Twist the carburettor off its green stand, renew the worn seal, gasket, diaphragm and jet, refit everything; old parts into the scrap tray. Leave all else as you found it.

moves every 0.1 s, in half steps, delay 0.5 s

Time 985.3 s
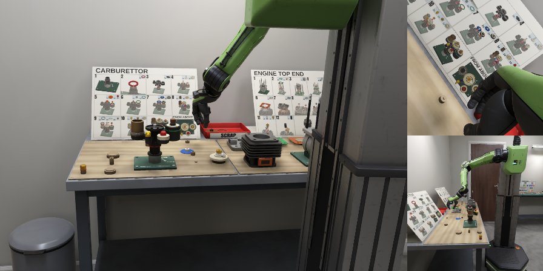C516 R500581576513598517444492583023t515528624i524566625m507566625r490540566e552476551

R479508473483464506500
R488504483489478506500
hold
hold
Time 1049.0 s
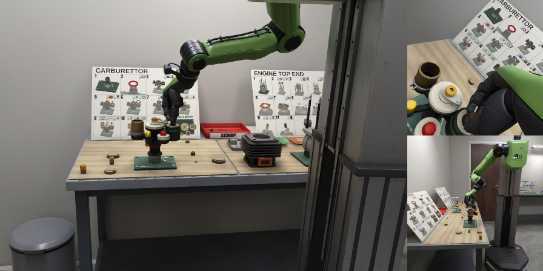C516 R478564529500600500434500575009t517534624i523557624m506559624r490540559e561493535

Rt500499500i500501500m500501500
Rt500498500i500502500m500503500
Ri500503500
Rm500501500
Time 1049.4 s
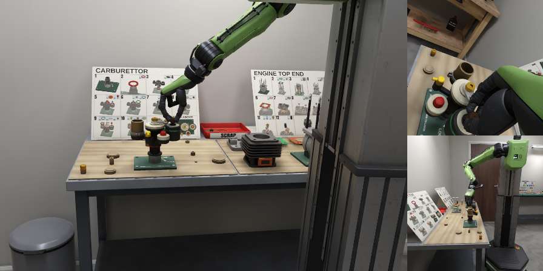C516 R478564528500600503401500510009t517534624i523557624m506559624r490542557e553468550

hold
R499500499500506500500
R500500500497542500500
R501500501494580503500
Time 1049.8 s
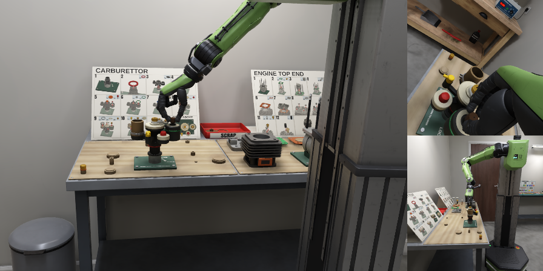C516 R478564529500600503400500501014t518531624i523559624m506561624r490541558e551466551

R501500501497596503500
R500500500500600500500t500502499
R499500499497600497500
R496498499496600496500t500502499
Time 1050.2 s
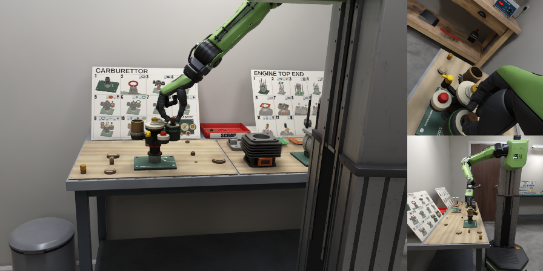C516 R478564529500600502401500515016t518530624i524560624m506561624r490541558e553469550

R496498502493600496500t500501500
R499500501494600497500
R502500504497600500500t500500501
R503498503501594501500t498502501i500499501m501499501r500499508
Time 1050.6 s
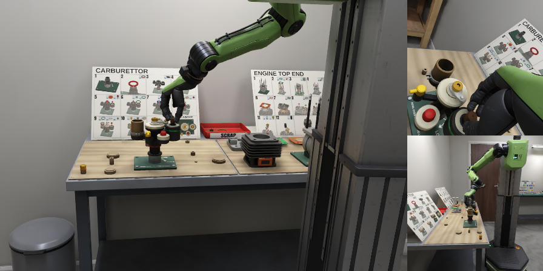C516 R478565529500600499438501578014t517531624i524560624m506561624r490541558e561493534

R501498501503558500500t498503500m501503501
Rt498504500i500498501
Rt500503499i500500499m500499500
R503500503500492497500t501510497i499497499m499494499r500500498
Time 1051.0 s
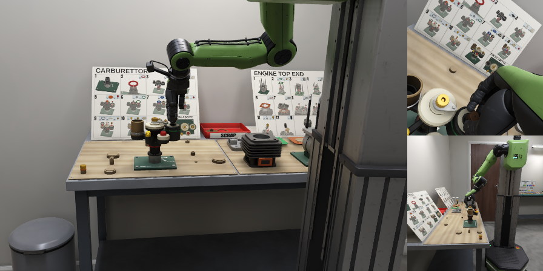C516 R478565529498600495509505599014t517532624i524560624m506561624r490541558e550511520

R500500503499458499500t501512496i499497498m499494498r500500497
R499500501499420499500m500496498r500500497
R501498501501402499500t500513495i500497498m500496498r500500497
R501498501504398501500t500515495i500497499r500500497
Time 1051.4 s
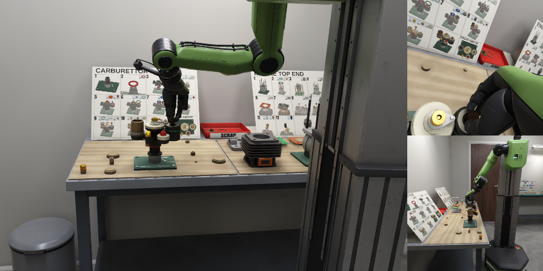C516 R478564529497600497534504594013t515533625i524559625m507563625r490540566e544514517

R500500500507396504500t499516494i499496499m500496498r500500497
R500500500507396504500i499497500m500497499r500500497
R501500501504396504500t498517494r500501497
R499500501501398501500t497516494
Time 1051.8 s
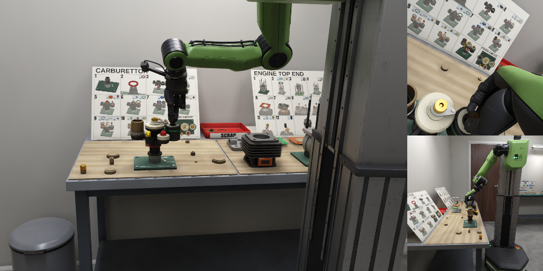C516 R478564529501600496486504599009t517534624i523558624m506559624r490540562e554507523

R496502502503398497500r500501498
R496500502504404496500t497512496i500497499m500497499
R496500502503440497500t499504499i500499500m500499500r500500501
R496500502t500499500i500501500m500501500
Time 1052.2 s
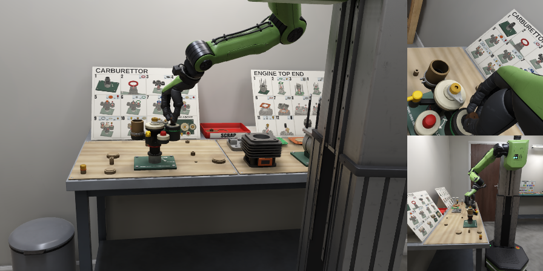C516 R478564529499600501421499561009t518534624i523558624m506559624r490541558e561485540

Rt500499500i500503500m500503500
R499500501500506500500t499499500i500504500m500504500
R499500501496540502500m500502500
R501500501494578503500
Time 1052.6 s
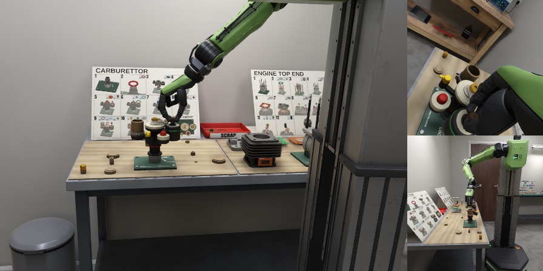C516 R478564529500600503400500503009t518533624i523557624m506558624r490542557e551466551

R503500500497596503500t499501499
R501500499500600500500
R499500499497600497500t500502499
R496500499494600497500t501500500
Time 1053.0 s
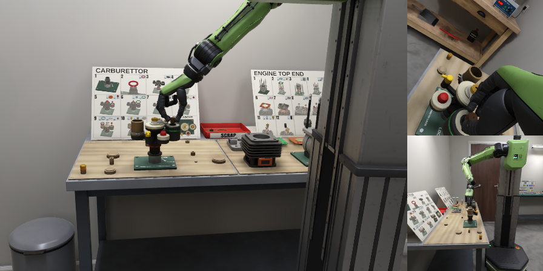C516 R478564529500600502401500515016t519530625i523561624m506562624r490542558e553469550

R496498502493600496500t499499500i500501500m500501500r500499503
R499498504496600496500t498499501i500502501m500502501r500499505
R502498504499600499500r500499506
R501498501501594501500t498503500i501498500m500498501r500500505
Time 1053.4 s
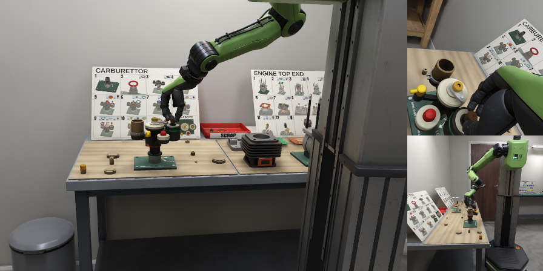C516 R478564529500600499438501578015t518531624i523561624m506562624r490542558e561493534

R501498501504558501500t499505500i501495500m500496501r500500503
Rt499505500m500496500
Rt500502499i500501500m500499499
R501500501499492499500t500507498i499500499m500498498r500500498
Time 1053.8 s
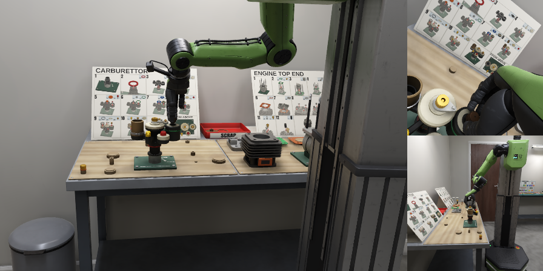C516 R478564529499600495509505599018t516530624i523563625m506563625r490540563e549511520

R500500503499458499500t501511496i499498499m500496498r500500497
R499500501500420497500
R500500500501402499500t500512496i499497499m500496498r500500497
R500500500504398501500t499513495i499497499m500496498r500500497
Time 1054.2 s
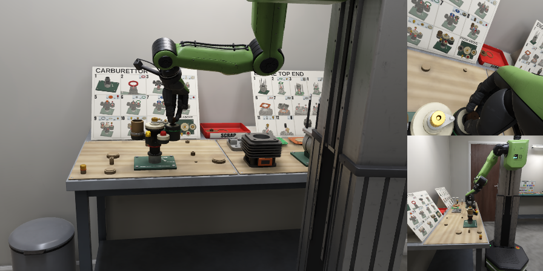C516 R478564529497600497534504594012t515533625i524559625m506560625r490540566e544514517

R500500500507398504500t498515495i499497499m500495498
R501500501507398504500r500500497
R501500501504398504500m500497499
R500500503501398501500t496516494i500498499r500501497
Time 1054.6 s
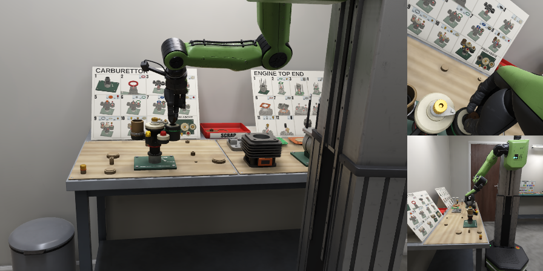C516 R478564529501600496485504599009t518534624i523558624m506559624r490540563e554507523

R499502501503396497500
R496502502505404494500t497511496
R496500502506440497500t499503499i500499500m500499499r500499501
R496500502501478499500t500499500i500501500m500501500
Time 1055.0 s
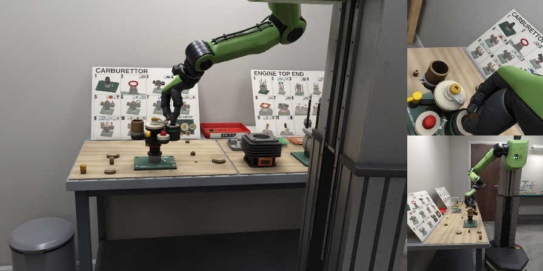C516 R478564529499600501421499561009t519534624i523557624m506558624r490540559e561486540

Rt500498500i500503500m500503500
R500500503499508501500t499498500i500504500m500503500
R500500503497542503500t499499500i500502500
R501498501493578505500
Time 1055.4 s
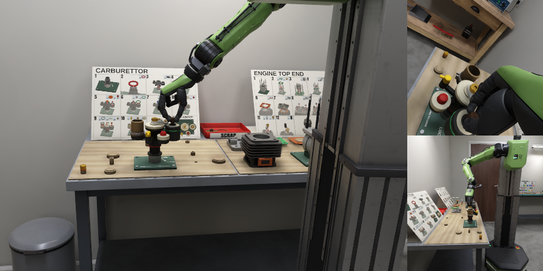C516 R478564528501600504400501503009t519533624i523557624m506558624r490541557e550466551

R503498500496596504500
R500500500499600501500
R499500499497602497500
R497500500496600496500t499500500i500501501m500501501r500500503
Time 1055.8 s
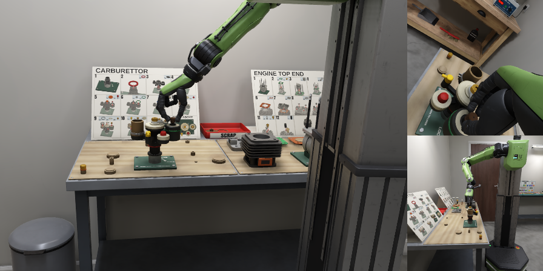C516 R478564529500600502401500515016t519530624i523560624m506561624r490540558e553469550

R496498502494600495500t498500500i500502501m500502501r500500505
R499498504496600496500t498499500i500502501r500500505
R502498504497600500500t498499500i501502500r500500504
R503498503503594503500i501502500r500500503
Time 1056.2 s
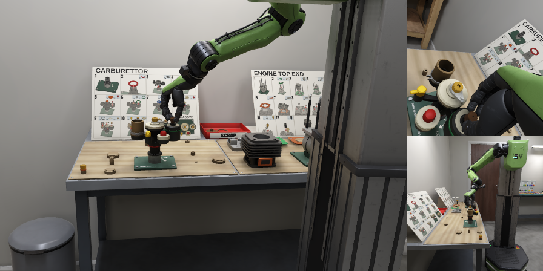C516 R478564529500600499438500578016t519530624i523560624m506562624r490540558e561493534

R501498501504558501500t499500500
R501500501503520500500t499500500
hold
hold
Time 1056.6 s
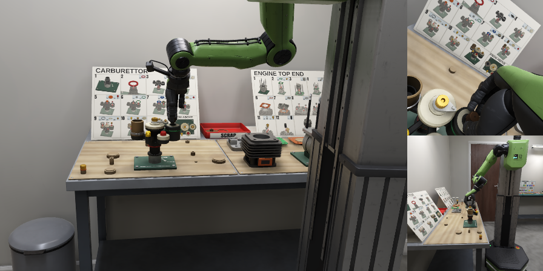C516 R478564529498600495509505599018t517530624i523563625m506563625r490540564e549511520

hold
hold
Rt500505500i500496500m500496500
R499500499499498499500
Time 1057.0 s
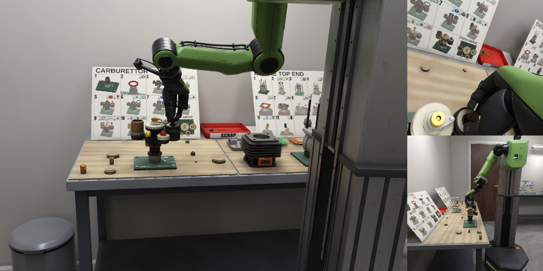C516 R478564529497600497535504594019t515530624i524564625m506563625r490540566e544514517

Rm500496500
R500500500499492499500t500501500i500501500m500501500
R500500503499458499500t500507498i499499500m500498499r500500499
R499500501499422499500t501512496i499496499m500495498r500500497
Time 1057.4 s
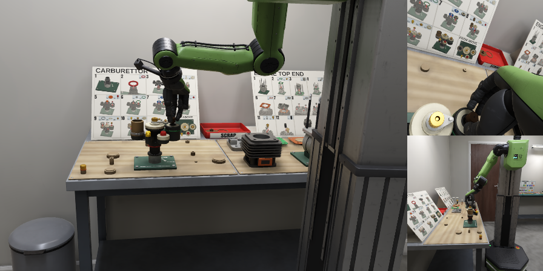C516 R478564529497600497535504594017t515530624i524563625m506563625r490540566e544514517

R500500500501404499500t501510497i499496499m500496498
R500500500504398501500t500511497m500496499r500500497
R500500500507398504500t498512496i500498499m500496498r500500497
R500500500507398504500t497514495i500497499
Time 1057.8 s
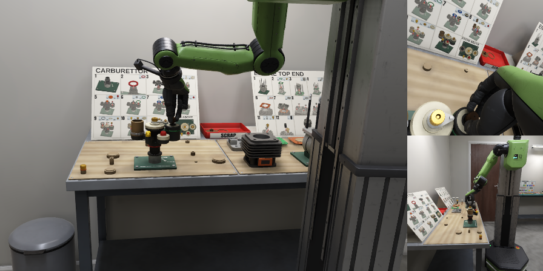C516 R478564529499600496521504598013t515533625i524561625m506561625r490540565e547513518

R501500501504398504500t497516494m499495498r500500497
R499500501501398501500
R496500502503398497500i499497499r500501497
R496500502505406494500t497511496i499498499m500496498
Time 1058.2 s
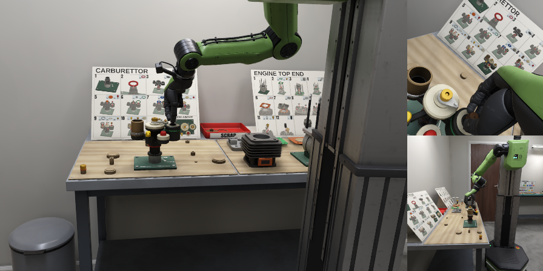C516 R478564529501600499449501586010t518534624i523558624m506559624r490540561e560498531

R496500502503440497500t499504499i500499500m500499500r500500501
Rt500499500i500501500m500501500
Rt500498500i501503500m500503500
R497500503500508500500t499498500i500504500m500504500
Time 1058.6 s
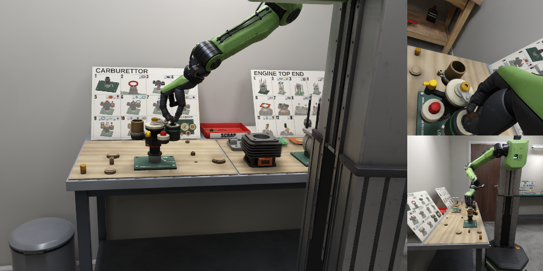C516 R478564528500600502404499527008t518535624i523557624m506558624r490541558e556473548

R497500503496544502500i500502500
R500500503494580503500m500501500
R503498500497596503500
R501498499499600501500t500502499
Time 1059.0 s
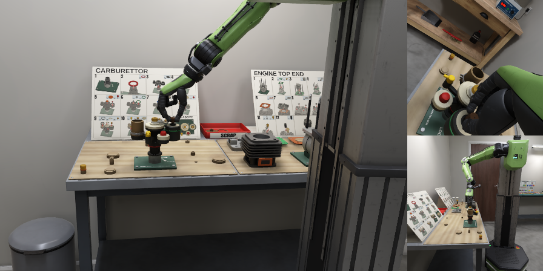C516 R478564528500600503400500501012t519532624i523558624m506559624r490541559e550466551

R499500499497600497500
R497500500496600496500t499500500i500502501m501501501r500500503
R496500502493602496500
R497500503494600497500t498499501r500500504
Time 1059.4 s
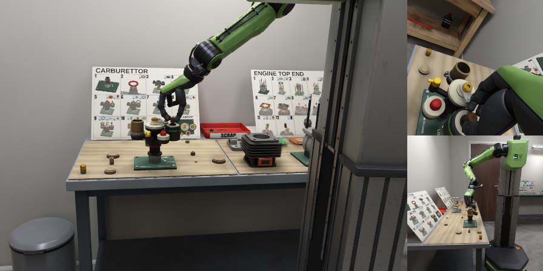C516 R478564529499600500413499549016t518530624i523560624m506562624r490541559e559479544

R502498504497600500500t498499500i500501500m500501500r500500503
R503498503501594501500t498503500i500497500m500496500r500500504
R501498501503558500500t499505500m500495500
Ri500497500
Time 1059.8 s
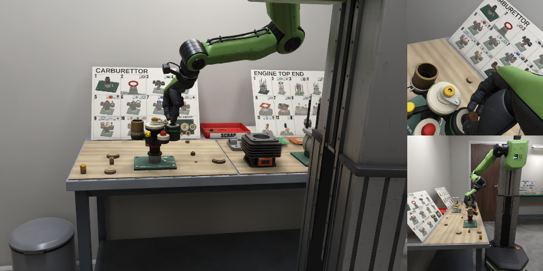C516 R478564529500600496472504596017t517531624i523562625m506563625r490540561e557504526

Rt500501500i500501500m500499499
R501500501500490500500t501506498i500499499m500497498r500500499
R499500501499456499500t501512496i499496499m499495497r500500497
R499500501498422496500t501514495i499495498m499494497
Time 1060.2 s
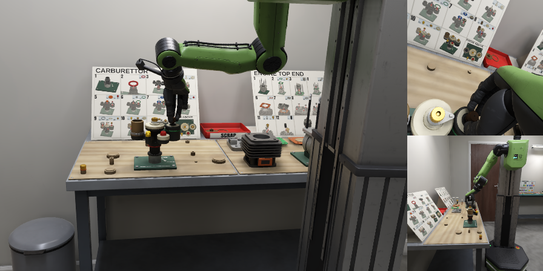C516 R478564529497600497534504594013t515533624i523560625m507561626r490540566e544514517

R500498500501404499500t500514495i499495499m500494498r500500497
R500500500504398501500t500515495m500494498r500500497
R500500500507396504500
R500500500507398504500t499515494i500496498r500500497
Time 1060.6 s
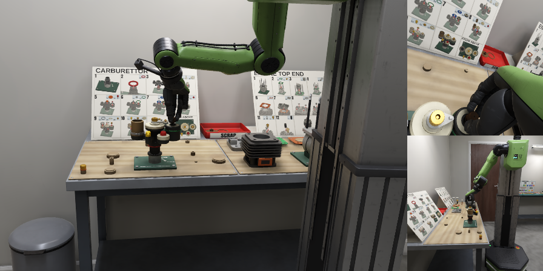C516 R478564529498600496521505598010t516534624i523559624m506560625r490541565e547513518

R500500500504398504500t498516494m500496498
R499500501501404501500r500501497
R499498501499440499500
R499498501499478499500t497515495r500501498
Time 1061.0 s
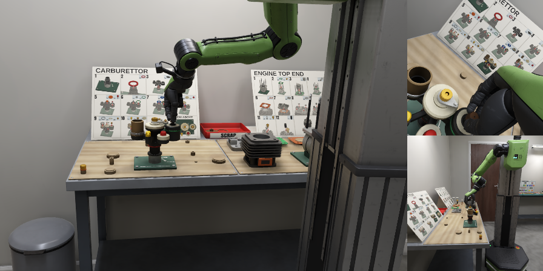C516 R478564529501600499449501586009t517534624i523558625m506558625r490541561e560498531

hold
Rt496515495r500501498
Rt496512495i499497499m500496498
R496492502500502500500t496509497i499498500m500497499r500501499
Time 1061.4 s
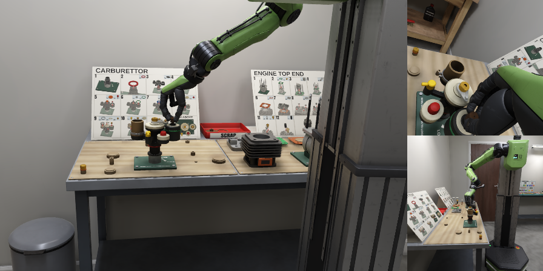C516 R478564529500600501408499540009t518534624i524558624m506558625r490541558e558476546

R496484502500506500500t496507498i499499500m500498499
R497474503499514499500t496506498i499500500m500499499
R499468501500518500500t498505498i500501500
R497478500500514500500t503501500i501500500m500498500r500500501
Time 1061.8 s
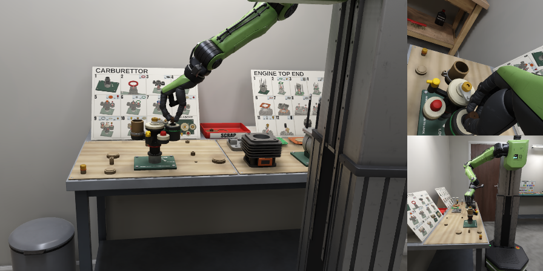C516 R478564529500600500408500538009t517535624i524558624m506559625r490542556e557475546

R500492500m500499500r500499502
Rt502498502i501498501m500497501r500497510
Rt500499502m500497501
Rt500500502i500497501m500497501r500499507
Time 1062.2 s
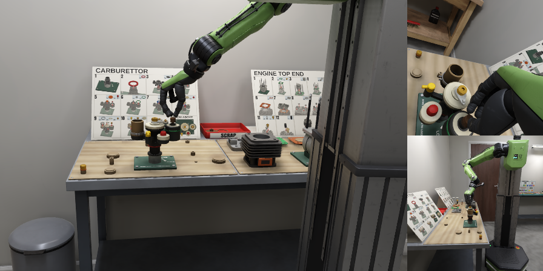C516 R478559529500600500411500546004t512539622i523558624m506558624r490543556e553469550

Rt500503500i500495500m500496500
Rt500491500i500509500m500511500
Rt500489500i500511500m500513500
hold
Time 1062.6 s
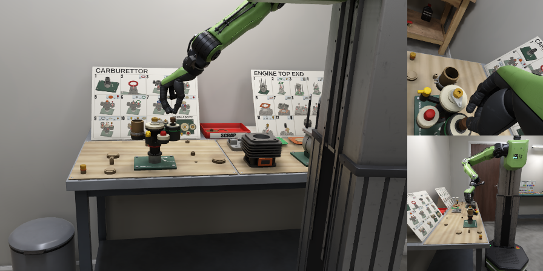C516 R478558529500600500413500549004t515537624i524557625m506555625r490540564e552468550

hold
hold
hold
hold
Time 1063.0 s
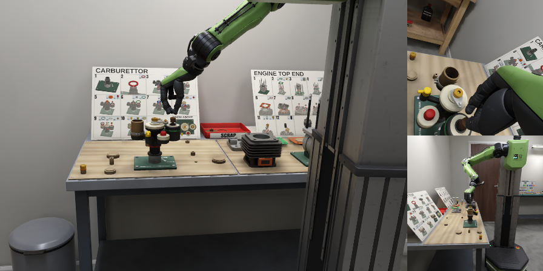C516 R478558529500600500413500549019t515530625i524564626m506564625r490540566e552468550

hold
R501502501501512501500
R501506501502536504500
R501510499502560504500
R501512499499578501500
R499512499496584499500
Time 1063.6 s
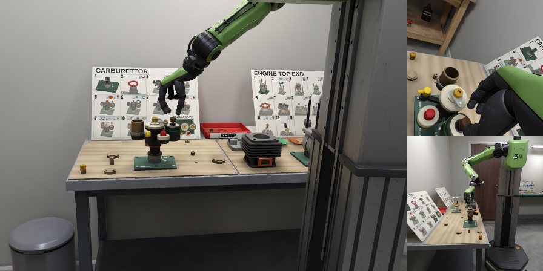C516 R478558529500600500413500549023t515527625i524566626m506566625r490540566e552468550

R497512500494586497500
R497512503494586497500
R499512504496588499500
R503510503497580500500
